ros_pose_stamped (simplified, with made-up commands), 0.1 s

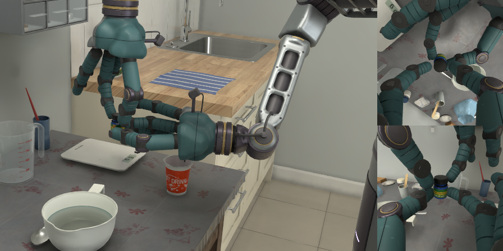R 755 -172 195, 96 29 0, 29 -96 0, 26, tips 0 -28 231, 37 125 232, 0 26 235, -37 125 232. L 769 -169 242, -1 4 -100, -82 57 3, 39, tips 0 35 232, 37 -164 207, 0 -32 235, -37 -164 206. Camera 225 861 641, 31 -89 -34, -93 -35 7
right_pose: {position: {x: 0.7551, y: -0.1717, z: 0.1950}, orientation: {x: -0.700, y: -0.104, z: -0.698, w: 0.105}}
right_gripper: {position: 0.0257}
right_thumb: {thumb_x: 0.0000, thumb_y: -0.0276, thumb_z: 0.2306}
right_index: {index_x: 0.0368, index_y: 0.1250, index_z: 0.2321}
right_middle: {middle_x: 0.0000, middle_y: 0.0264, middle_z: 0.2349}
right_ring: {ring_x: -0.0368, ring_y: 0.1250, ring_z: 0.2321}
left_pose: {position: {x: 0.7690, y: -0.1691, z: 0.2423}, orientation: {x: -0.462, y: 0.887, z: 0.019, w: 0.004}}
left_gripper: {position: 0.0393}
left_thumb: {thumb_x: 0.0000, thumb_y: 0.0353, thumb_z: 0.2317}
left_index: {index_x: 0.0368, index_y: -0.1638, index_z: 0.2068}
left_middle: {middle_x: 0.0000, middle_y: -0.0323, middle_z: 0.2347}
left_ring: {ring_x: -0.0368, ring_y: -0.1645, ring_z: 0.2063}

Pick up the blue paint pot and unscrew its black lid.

right_pose: {position: {x: 0.7550, y: -0.1715, z: 0.1952}, orientation: {x: -0.700, y: -0.104, z: -0.699, w: 0.105}}
right_gripper: {position: 0.0103}
right_thumb: {thumb_x: 0.0000, thumb_y: -0.0058, thumb_z: 0.2223}
right_index: {index_x: 0.0369, index_y: 0.1247, index_z: 0.2323}
right_middle: {middle_x: 0.0000, middle_y: -0.0164, middle_z: 0.2136}
right_ring: {ring_x: -0.0369, ring_y: 0.1247, ring_z: 0.2323}
left_pose: {position: {x: 0.7688, y: -0.1689, z: 0.2387}, orientation: {x: -0.463, y: 0.886, z: 0.018, w: 0.006}}
left_gripper: {position: 0.0303}
left_thumb: {thumb_x: 0.0000, thumb_y: 0.0302, thumb_z: 0.2317}
left_index: {index_x: 0.0369, index_y: -0.1643, index_z: 0.2067}
left_middle: {middle_x: 0.0000, middle_y: -0.0273, middle_z: 0.2347}
left_ring: {ring_x: -0.0369, ring_y: -0.1646, ring_z: 0.2062}
